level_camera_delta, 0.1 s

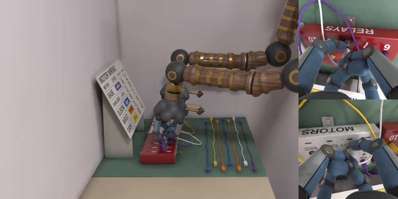R 59 541 1663, -20 97 -16, -76 -26 -59, 0, tips 0 14 147, 20 0 179, 0 -26 113, -20 1 179. L 35 541 1459, -16 96 21, 59 26 -76, 0, tips 0 -15 148, 20 -1 179, 0 26 113, -20 0 179. Base. Camera 600, -2 25 97, 100 6 0

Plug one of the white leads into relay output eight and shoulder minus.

R500506498500500499500t500499511i500498500m500500501r499498501 L500507501500500499501t500501511i501503501m500500500r501501501 B500500500
